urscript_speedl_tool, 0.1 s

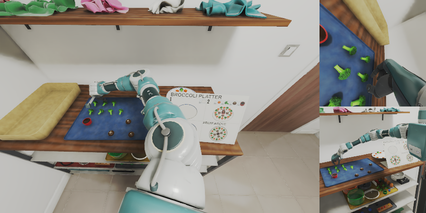R -431 577 584, 17 91 38, -91 0 41, 11, tips 15 28 124, 15 65 125, 7 43 74, -10 40 66, -22 39 60. Base. Head -76 48. Camera 640, 0 75 67, 100 0 0

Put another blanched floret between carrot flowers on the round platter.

speedl(in_tool([0.009, 0.012, 0.010, -0.09, -0.02, -0.09]), a=5)
rq_move(226)
set_thumb([0.000, 0.000, 0.000])
set_index([0.000, 0.000, 0.000])
set_middle([0.000, 0.000, 0.000])
set_ring([0.000, 0.000, 0.000])
set_little([0.000, 0.000, 0.000])
set_base([0.000, 0.000, 0.00])
set_head([0.00, 0.00])
